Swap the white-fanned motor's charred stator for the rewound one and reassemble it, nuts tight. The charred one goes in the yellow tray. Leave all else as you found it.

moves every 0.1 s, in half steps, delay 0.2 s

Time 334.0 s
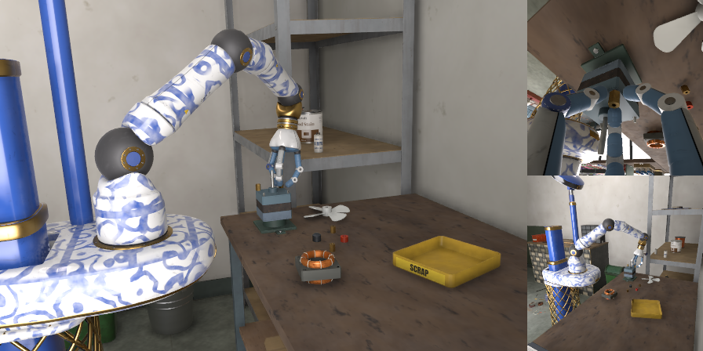C513 R507579571485596475556487418023t500481646i517510647m483509646e479489521

hold
hold
R500498500500498500500t500502500i498499500m502499500
Rt500504500i496498500m504498500
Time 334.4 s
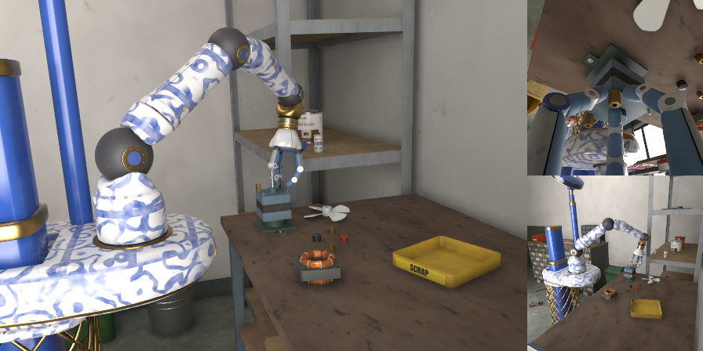C513 R507579571484596475537482409023t500481646i517510647m483509646e479488521

R500500500500498500500t500504500
R500500500502490502500t500504500i496497500m504498500
R500500500508452513500t500504500i496497500m504498500
R500500500515410524500t500504500i496497500m502499500
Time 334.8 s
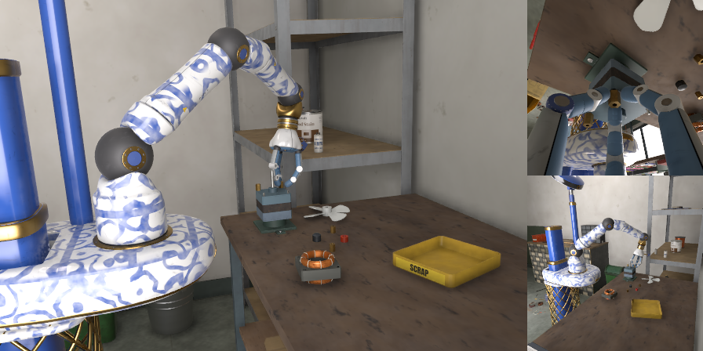C513 R507579571485596475540483410015t500485646i513508647m486508646e479488521

R500500500516388529500t500505500i495497500m500501500
R500500500518384531500t500502499i497498498m505498498e525514481
R500500500518384531500t500506496i492495495m510495495
R500500498518384531500t500510494i488492491m516492491
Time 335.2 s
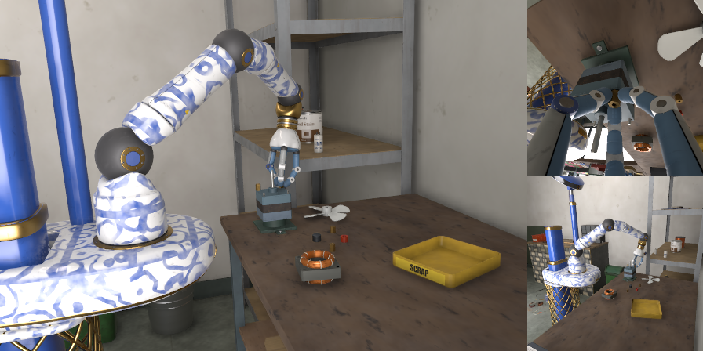C513 R507579571485596475592504460011t500487647i511507648m486507647e483490518

R500500500518382531500t500511494e525518483
R500498500517382533500t500511494m513494493
R500498500517384533500
R498498500518384531500m511494494
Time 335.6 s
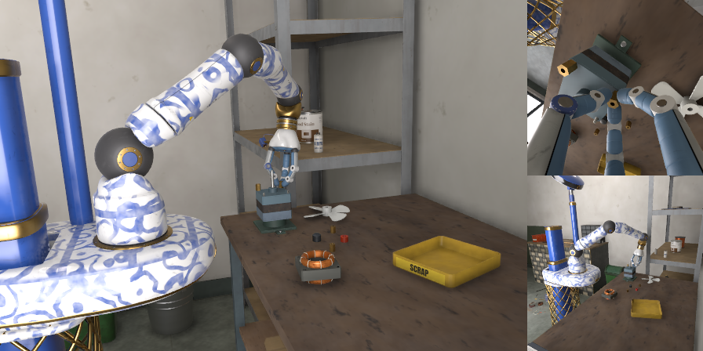C513 R507579571485596475586525544008t500487647i510505646m489505645e488494514

R500498500518384531500t500512494i489494494e524522485
R500498500517384533500
R500498500517384533500
R500498500518384531500i488493493m509494495e520524489
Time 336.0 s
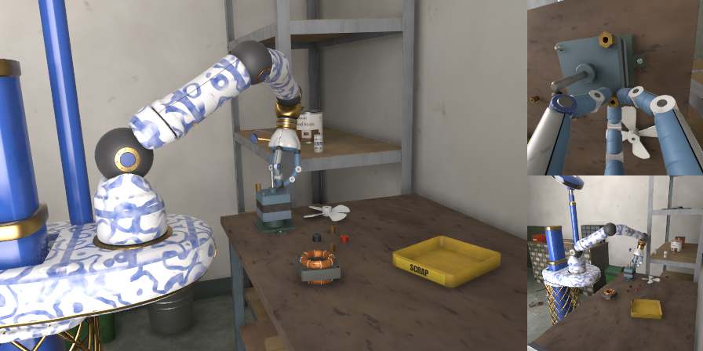C513 R507579571485596475517527595008t500487647i510506646m490505645e493498511

R500498500518384531500
R500500498518382531500
R500500500516382531500e517528492
R500500500516384531500i488491492m508494496
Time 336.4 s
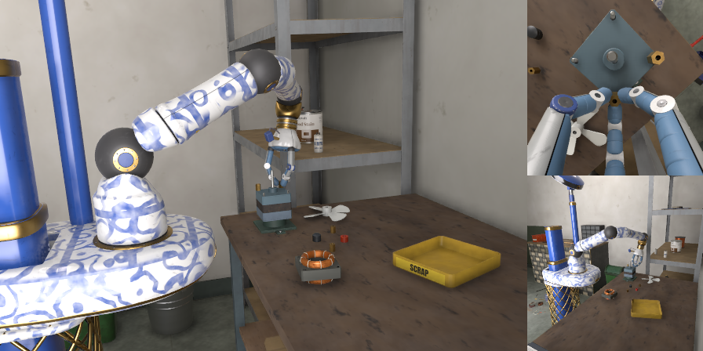C513 R507579571485596475435509575008t500487646i510506646m490505645e497502509

R500500500517384533500
R500500500517384533500e515528492
R502500500518384531500
R500500500516390529500i488489491m510494495
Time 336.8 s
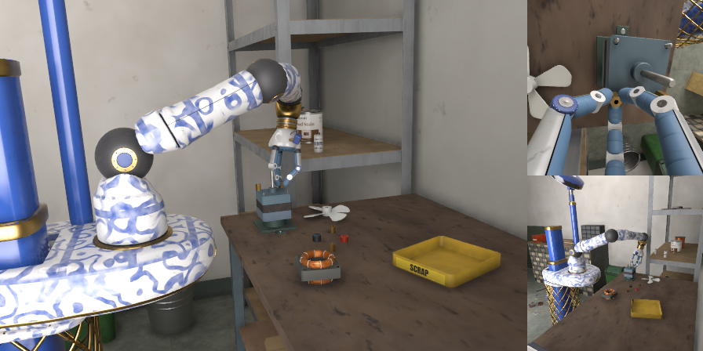C513 R507578571485596475401484500008t500488646i511507647m489506645e500508507

R500500500510430518500e508520499
hold
R500500500500496502500t500507496i490489492m509494495
Rt500506497i491490493m508495496
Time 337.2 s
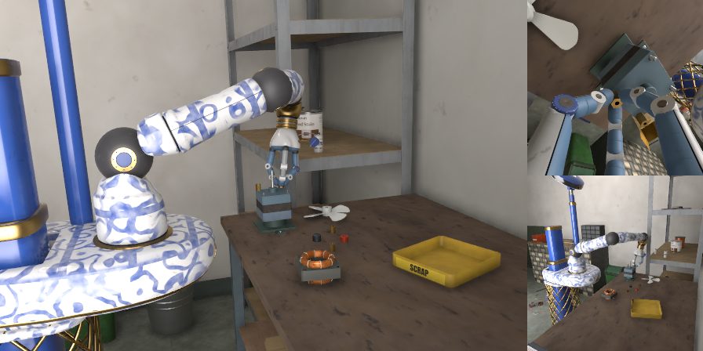C513 R507578571485596475418474450008t500489645i510507647m489506646e502512506

Ri492491494m507495496
Rt500504498i494493495m505497497
Rt500502499i498498498m502499499
R500500500500502500500t500499500i500501500m499500500
Rt500499500i501501500m499500500
R498500500498508498500t500498500i501501500m498501500
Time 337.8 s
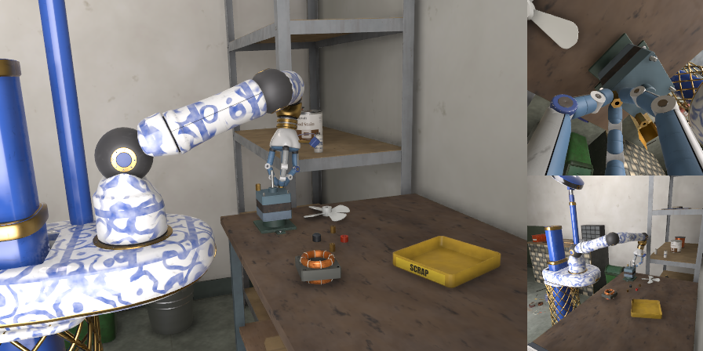C513 R507578571485596475418474450010t500489645i512507647m488507646e502512507

R498500500494546487500t500498500i502501500m498501500
R498500500487588476500t500496500i503501500m497502500
R500500498484610471500e488474502
R500498500482614469500
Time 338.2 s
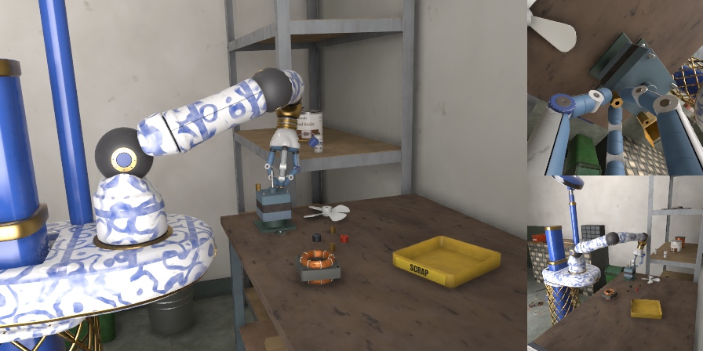C513 R507579571485596475407478471014t500486645i513509647m486508647e501509507

R500498500482614469500i502501500e487478508
R500498500482614469500t500499501
R500500500484614469500t500498501i501500500m499500500
R500500500484614469500
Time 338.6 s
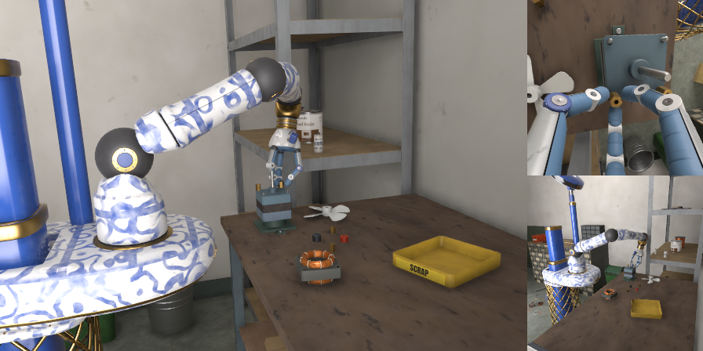C513 R507578571485596475414500551019t500483645i516510647m484509647e498504509

R500500500484614471500e484480510
R500498502482614471500
R500498500482612469500
R500500500482612469500e482480510
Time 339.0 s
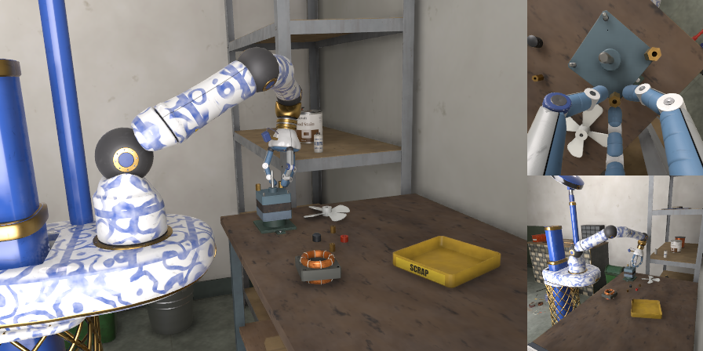C513 R507579571485596475482522596021t500482646i516510647m484509647e494499511

R500500500484614469500
R500500500484614469500
R500498500482614469500
R500498500482614469500e482486512
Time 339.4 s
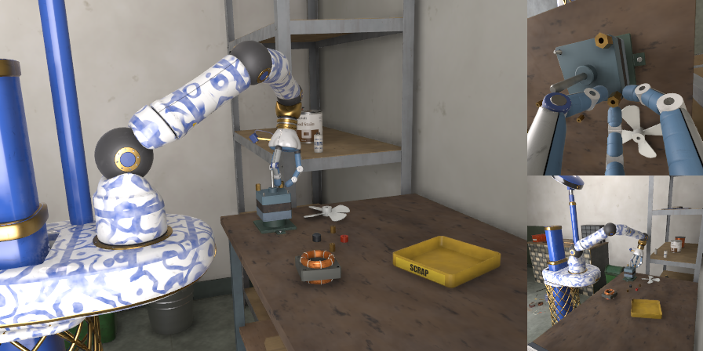C513 R507579571485596475563529573021t500482646i516510647m483509647e489494514

R500500500484614469500
R500500498484612469500
R500498500482612471500
R500500500482614471500
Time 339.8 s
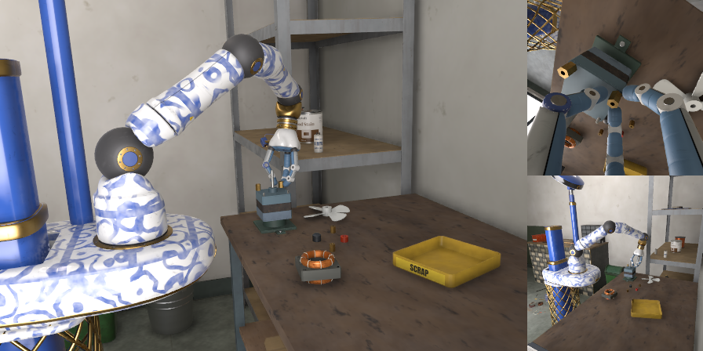C513 R507579571485596475599515498021t500482646i516510647m483509647e485491517

R502500498482614469500
R500498498482614469500e480490511
R500498500482612469500
R500500500484606471500
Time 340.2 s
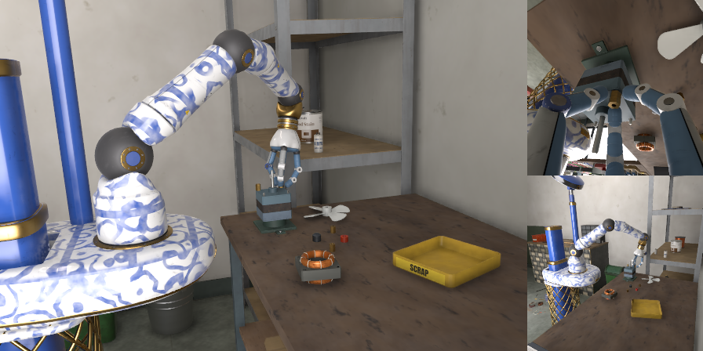C513 R507579571484595475565491425021t500482646i516510647m483509647e480489520

R500500500491568480500
hold
hold
hold
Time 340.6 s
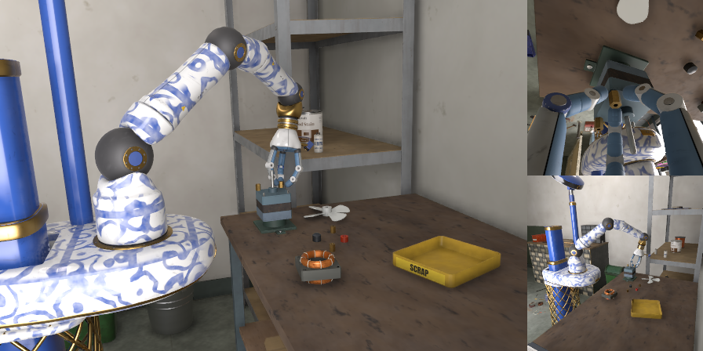C513 R507579571485596475508476403021t500482646i516510647m483509647e477487522

Rt500502500i497498500m503499500
R500498498500498500500t500504500i495497500m505498500
Rt500504500
R500500500502492502500t500504500i495497500m505497500
R500500500506452513500t500504501i495497500m501499500
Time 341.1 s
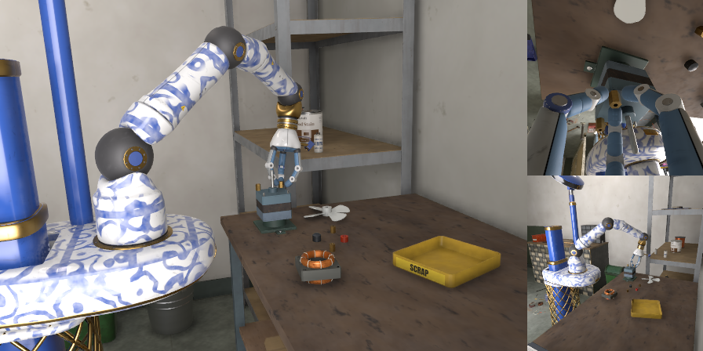C513 R507579571485596475509476403016t500484646i514508647m486508647e477487522

R500500500513410524500t500504500i495497499
R500500500518388531500t500502499i497498498m505498498e527512482
R500500500518384531500t500506496i492495494m511495494
R500500500518384531500t500510494i487492491m516492491
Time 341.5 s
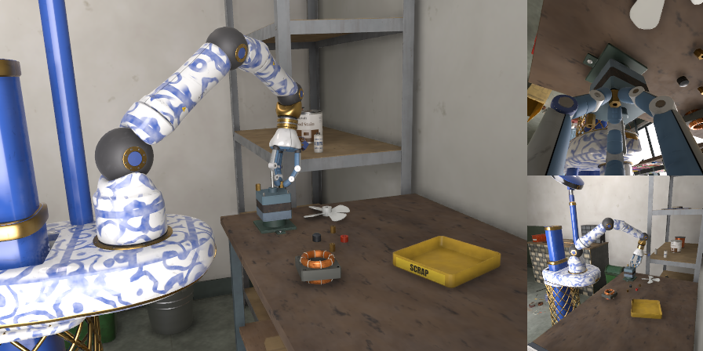C513 R507578571485596475552486416011t500487648i510506648m486507648e480489520

R498500500518384531500t500511494m516492491e527514484
R498498500517384533500m515493492
R498498500517382533500
R498498500518384531500
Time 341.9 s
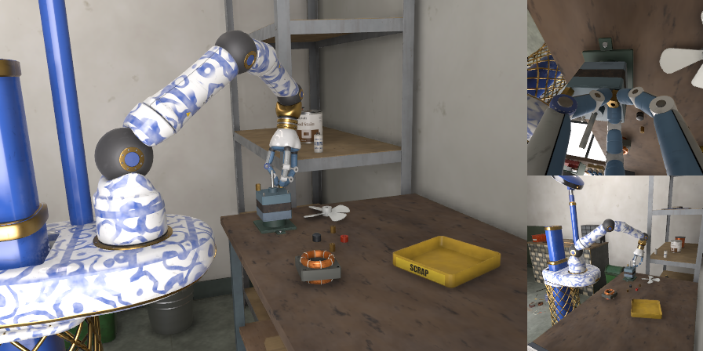C513 R507579571485596475598511484008t500487646i509506646m488506646e485492516

R500500500518384531500e525520483
R500500500517384533500
R500498500517384533500
R500498500517384533500i489492493m513495493
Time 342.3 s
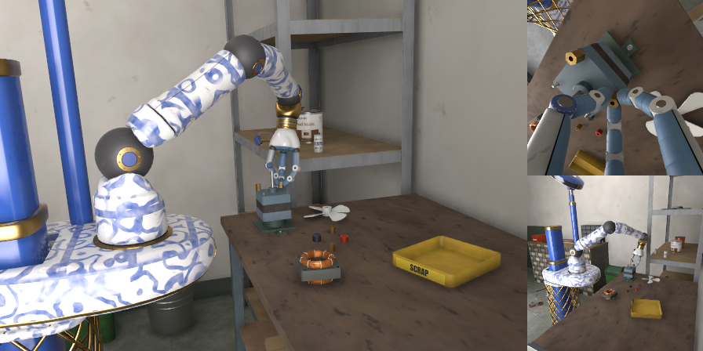C513 R507579571485596475572528564008t500487647i509506646m489505646e490495513

R500498498518384531500e524526487
R500500498518382531500
R500498498518382531500t500512493m511495495
R500500500516384533500
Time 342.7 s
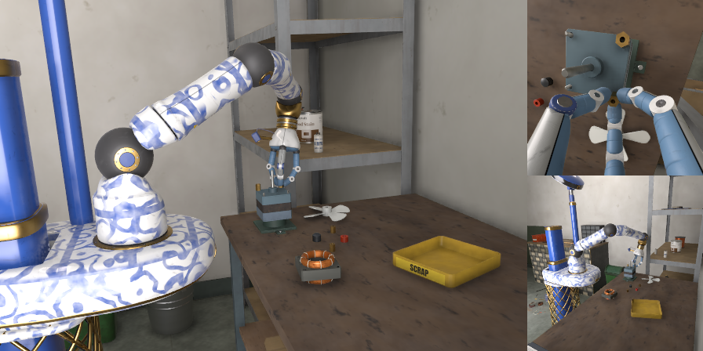C513 R507578571485596475492524597008t500486647i510505646m491506645e494500510

R500500498516384531500t500511494i486492491m509494495e519528493
R500500500518384531500
R500500498517382533500
R500498500517382533500e515530494
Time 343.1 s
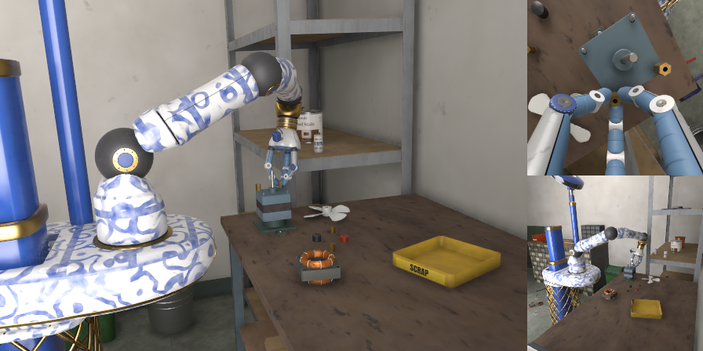C513 R507578571485596475418502558008t500488645i511506647m491507645e498505508

R500500500518384531500i486490490m510493495
R500500500518384531500
R500500500516390529500e512526498
R500500500509430520500
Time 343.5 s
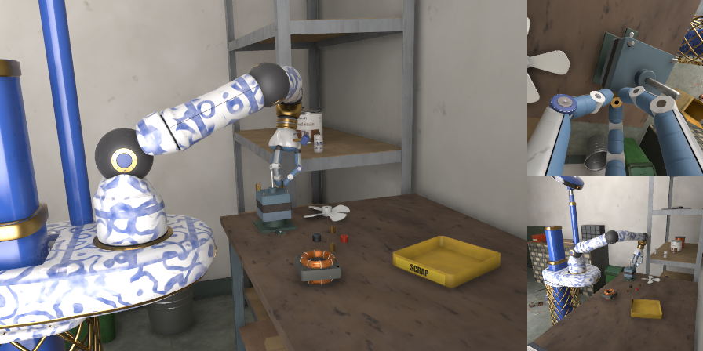C513 R507578571485596476405479476008t500489645i510507647m490507646e501510507

Rt500508496m512492493
Rt500506497i489490492m511494494
R500500500500500500500t500505498i491491494m509495495
hold
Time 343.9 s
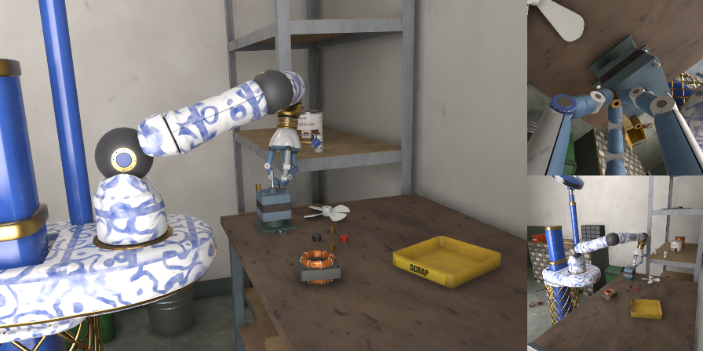C513 R507578571485596475426472438008t500489645i510507647m489506647e502513506

Rt500504499i493493496m507496497
R500500500500502500500t500501499i497498498m502499499
Rt500499500i500501500m499500500
Ri501501500m499500500
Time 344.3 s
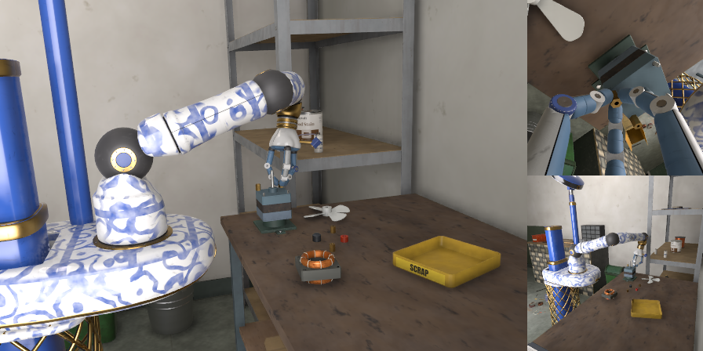C513 R507578571485596475426472438009t500488645i511507647m489507647e502513506

R500500500498508498500t500498500m498501500
R500500500492546487500t500498500i502501500
R500500500485588476500t500496499i503501499m497502499e492484503
R498498500484610471500t500498500
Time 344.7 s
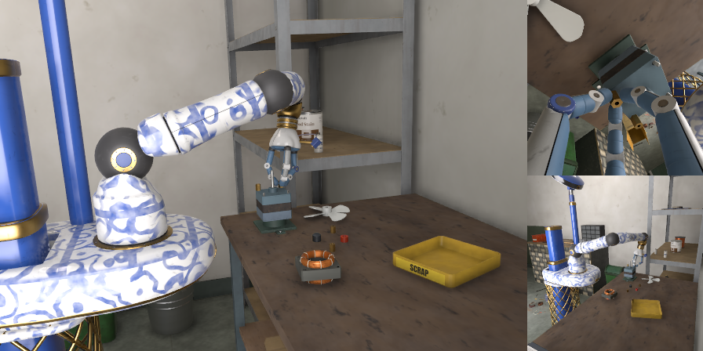C513 R507578571485596475422473444013t500487645i512508647m487508647e501512507

R498500500484614469500t500499500m498501500
R498500500482614469500t500501500
R500498500482612469500t500500501i502501500m499501500e487478508
R502498500482614469500t500498501m499500500
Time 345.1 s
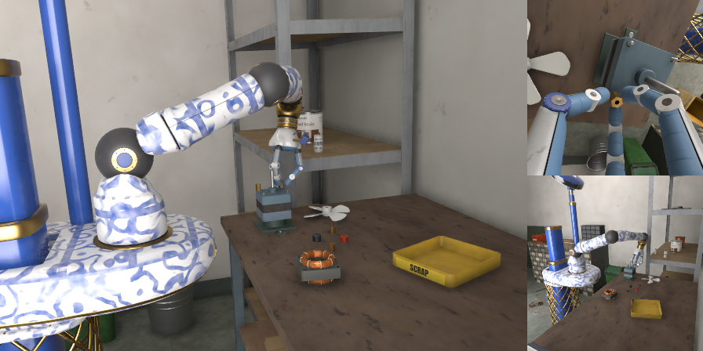C513 R507578571485596475402490519018t500484645i515509646m485509646e499506508

R500500500484614469500
R500500500484614469500t500497501
R500498500482614471500e484482510
R500498500482614471500
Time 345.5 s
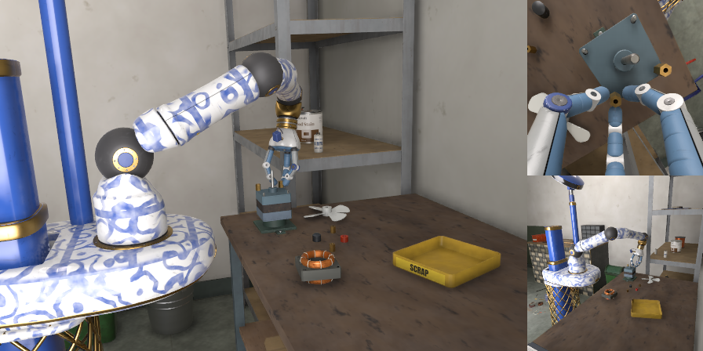C513 R507578571485596475449514585021t500483646i516510646m484509647e495501510

R500500500482614469500
R498500500484612469500
R500500500484612469500e482482510
R502498500482612469500
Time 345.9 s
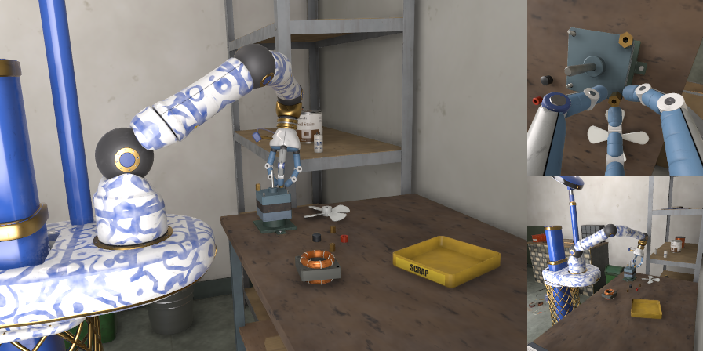C513 R507578571485596475532529590022t500481646i516510646m484509647e491496512

R502500500482614469500
R500498500484614469500
R500500498484612469500e482484512
R500500500482614469500
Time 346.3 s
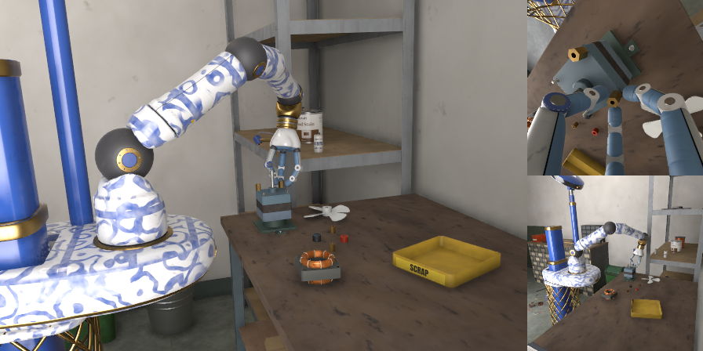C513 R507579571485596475592523532022t500481646i516510646m484509647e486493515

R500500500482614471500
R500498500482612469500
R500498498482612469500
R500498500484614469500e480488511
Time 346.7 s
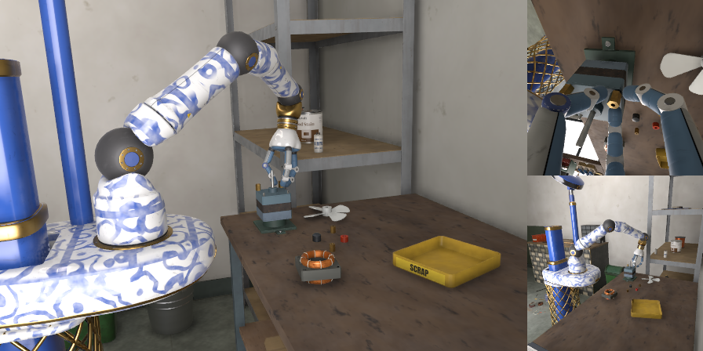C513 R507578571484595475587501451022t500481646i516510646m484509647e482490519

R500498498484606471500
R500500498490568482500
hold
R500500500498504498500
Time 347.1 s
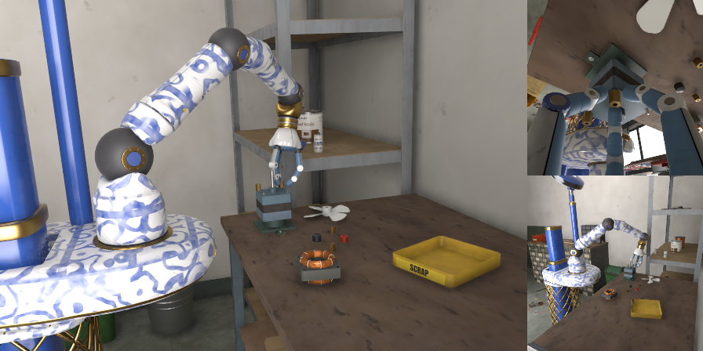C513 R507578571485596475527480406022t500481646i516510646m484509647e478488521

hold
hold
R500500498500498500500t500502500i498499500m502499500
R500500500502496502500t500504500i496497500m504498500
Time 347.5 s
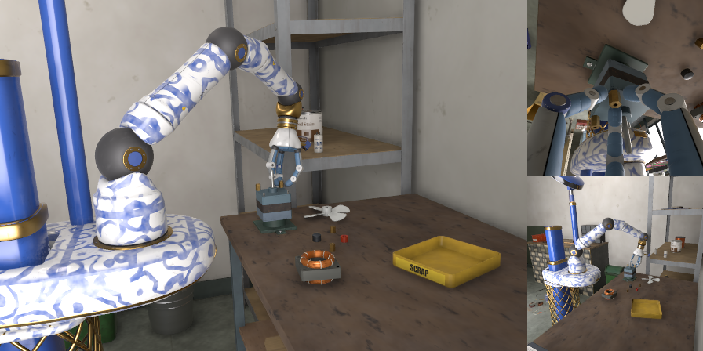C513 R507579571485596475522478405022t500481646i516510646m484509647e478488522

R500498500t500504500
R500498500502492502500t500504500i496497500m505498500
R500500500506454511500t500504500i496498500m505497500
R500500500513410524500t500504500i496498500m501500500
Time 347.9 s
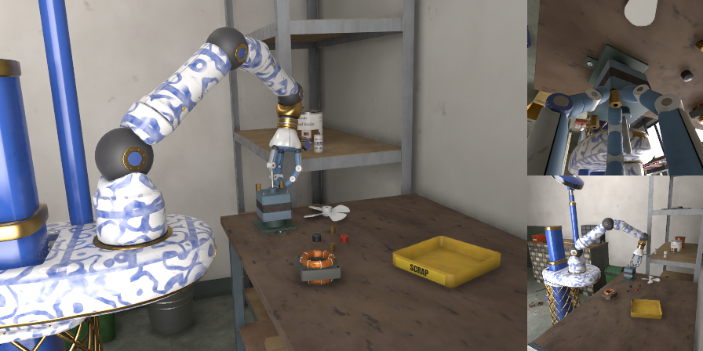C513 R507578571485596475524479405015t500485646i513508647m486508647e478488521

R500500500518388531500t500501500i498499500m500500499e527512482
R500500500518384531500t500503498i495497497m508497496
R500500500518384531500t500507496i491494494m514493493
R500500500518384531500t500511494i487492492m517491491
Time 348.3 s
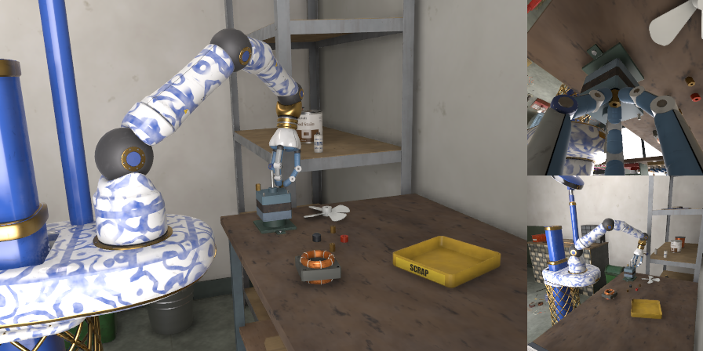C513 R507578571485596475578496438012t500487647i511507647m486507647e483490518

R500500500517382533500e525518481
R498498500517382533500i488493493m514493492
R498498500517384533500
R498498500518384531500t500511494e525520483
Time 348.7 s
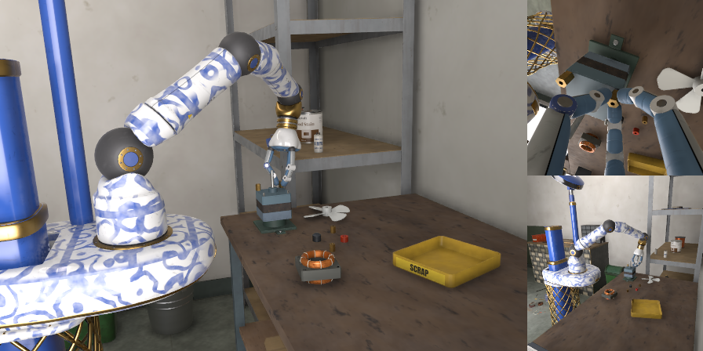C513 R507578571485596475596520519008t500487646i510505646m489506646e487493515

R498498500518384531500m512493493
R500498500517384533500
R500500500517384533500
R498500500517382533500e522524487
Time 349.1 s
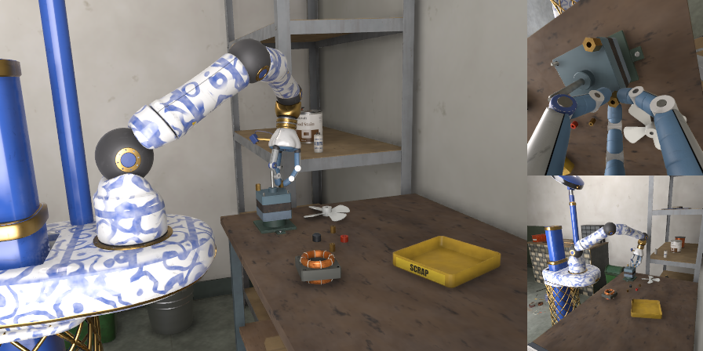C513 R507578571486596475543529586008t500487646i510506646m490506646e492497512

R498498498517382533500i488493493m510494495
R500500498518384531500
R500500498518384531500e520528491
R500500498516384531500t500511494i488491491
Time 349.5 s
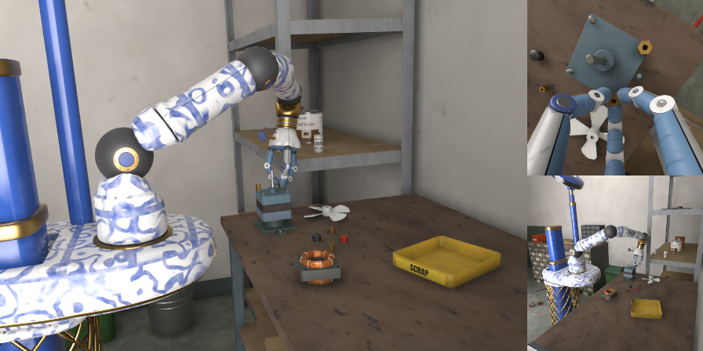C513 R507578571485596475457516589008t500487646i510506646m490505645e496501509

R500500498516384531500
R500500500518384531500e517530496
R500500500517382533500
R502500500516392531500
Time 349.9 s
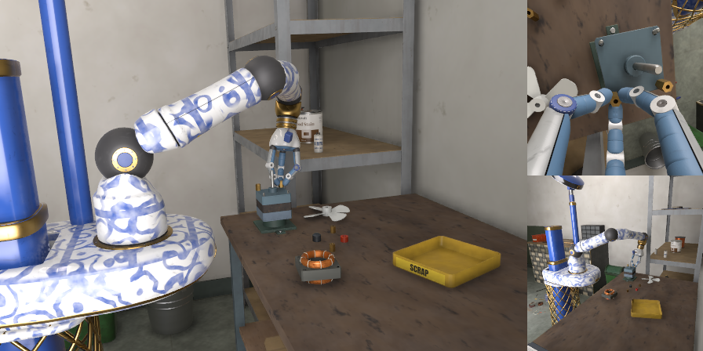C513 R507578571485596475404492526008t500488645i511506646m490506646e500507507

R500500500510430518500
Rt500508497i487489491m511492494
Rt500507498i489490493m509493495
R500500500500500502500t500505498i491492494m507494496
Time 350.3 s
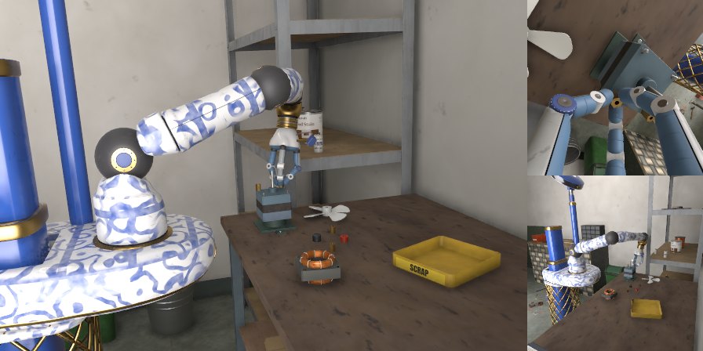C513 R507578571485596475410477464008t500489645i511507646m490507646e501510507

hold
hold
R500500500500502500500t500505498i492493495m506495497
Rt500502499i497498498m502498499
